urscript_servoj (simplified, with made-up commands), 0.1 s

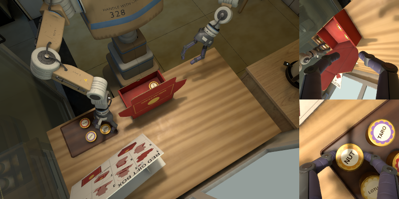R joints 100 33 -126 89 -61 -16 -84, 496 -372 824, 31 -26 -91, -64 -77 0, 51, tips 0 -33 146, 0 35 147. L joints 107 48 -103 106 -44 22 40, 434 136 1002, 12 -66 -74, 53 67 -51, 39, tips 0 28 146, 0 -27 146. Torso joints 473. Base. Camera 785 -264 1808, -31 16 -94, 49 87 -1
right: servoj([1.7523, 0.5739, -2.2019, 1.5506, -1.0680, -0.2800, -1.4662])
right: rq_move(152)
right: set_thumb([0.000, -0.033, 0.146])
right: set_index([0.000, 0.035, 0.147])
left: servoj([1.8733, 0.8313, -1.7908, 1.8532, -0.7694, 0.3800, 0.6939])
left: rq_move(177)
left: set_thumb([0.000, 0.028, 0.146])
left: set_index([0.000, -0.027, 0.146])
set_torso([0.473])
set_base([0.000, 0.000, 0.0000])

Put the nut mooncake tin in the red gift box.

right: servoj([1.7352, 0.5874, -2.1686, 1.5498, -1.0850, -0.2969, -1.4799])
right: rq_move(185)
right: set_thumb([0.000, -0.024, 0.143])
right: set_index([0.000, 0.018, 0.143])
set_base([0.000, 0.000, -0.0002])
